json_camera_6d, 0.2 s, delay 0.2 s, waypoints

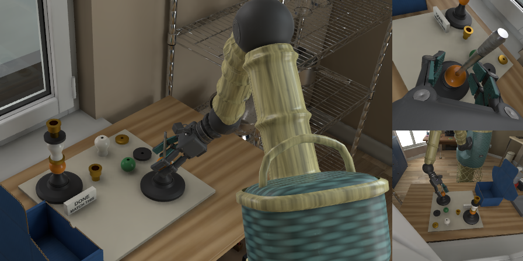R -98 85 1668, -76 51 41, 1 -62 79, 64. Camera 1191, 7 -80 -60
{"arm": {"position": [-0.098, 0.085, 1.668], "rotation": [-0.652, -0.599, -0.465, 0.006, -0.617, 0.787], "gripper": 0.064}}

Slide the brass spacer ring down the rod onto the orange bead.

{"arm": {"position": [-0.050, 0.035, 1.639], "rotation": [-0.647, -0.606, -0.462, 0.006, -0.611, 0.792], "gripper": 0.064}}
